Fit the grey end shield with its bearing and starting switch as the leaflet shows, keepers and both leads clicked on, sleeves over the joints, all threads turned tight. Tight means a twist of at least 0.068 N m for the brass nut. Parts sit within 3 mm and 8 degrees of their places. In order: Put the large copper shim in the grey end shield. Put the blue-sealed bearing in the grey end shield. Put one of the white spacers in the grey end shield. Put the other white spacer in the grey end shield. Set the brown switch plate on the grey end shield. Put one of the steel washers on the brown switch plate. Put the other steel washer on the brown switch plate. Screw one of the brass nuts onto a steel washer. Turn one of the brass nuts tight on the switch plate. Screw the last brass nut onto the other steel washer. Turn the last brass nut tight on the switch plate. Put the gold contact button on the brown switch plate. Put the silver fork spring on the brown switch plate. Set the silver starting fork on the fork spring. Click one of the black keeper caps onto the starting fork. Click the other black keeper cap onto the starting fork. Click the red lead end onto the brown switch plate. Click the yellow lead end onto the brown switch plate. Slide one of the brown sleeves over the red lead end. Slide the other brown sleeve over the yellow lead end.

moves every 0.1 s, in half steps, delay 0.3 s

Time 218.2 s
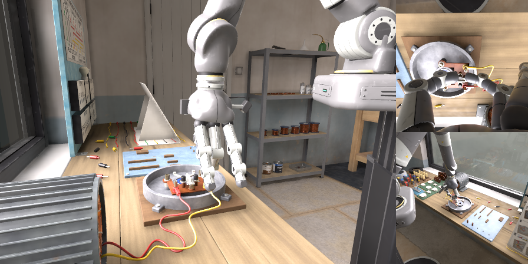C513 R505548392497600499516500401012t500481658i530625657m500516660r470623659e552397425

R496506616501552497500r500504496
R496506616501554497500
R496508616502552499500r500504496
R497508618500548500500
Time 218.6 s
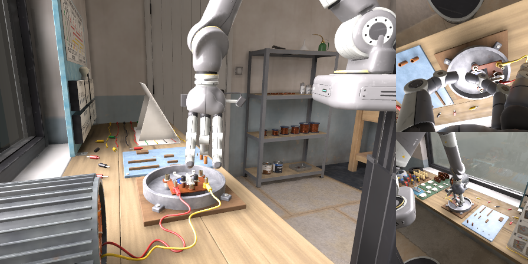C513 R504549415498600500485499401012t500481658i530625657m500516660r470622660e554396436

R496510613500544500500r500504496
R496514606502538499500
R498522583502530499500
R499534549500520500500
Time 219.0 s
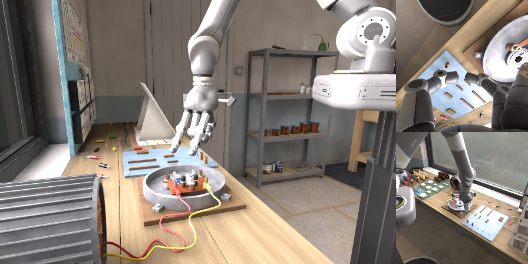C513 R503550441499600500448499415012t500481658i530625657m500516660r470622659e555397447

R498534523500510500500
R501522504
R502510499
hold
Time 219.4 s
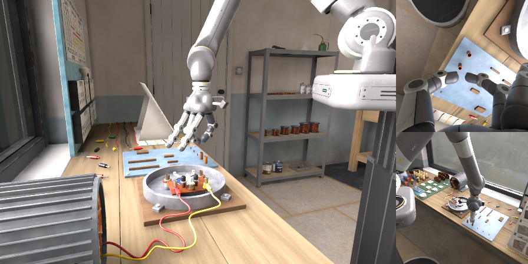C513 R503557457500600499431500427012t500481658i530625657m500516660r470622659e551402454

R500500500
hold
hold
R502512499
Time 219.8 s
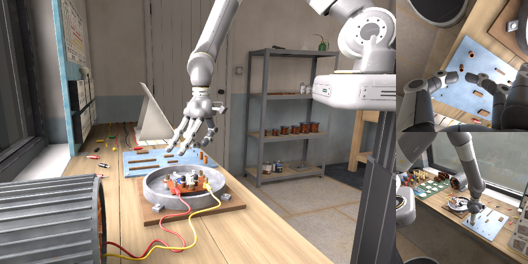C513 R503559457500600500431500427012t500481658i530625657m500516660r470622659e550403454

R502526499
R500526500
R500520500
R500510500
hold
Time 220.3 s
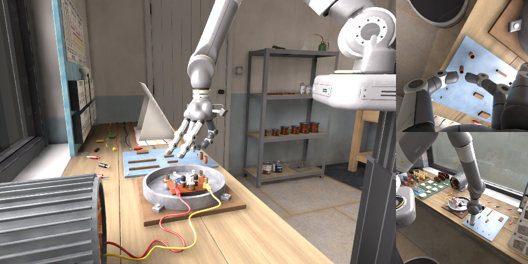C513 R503562456500600500431500427012t500481658i530625657m500516660r470622659e548405454

hold
hold
Rt500505500m500495500r500503497
hold
Rt500505500m500495500
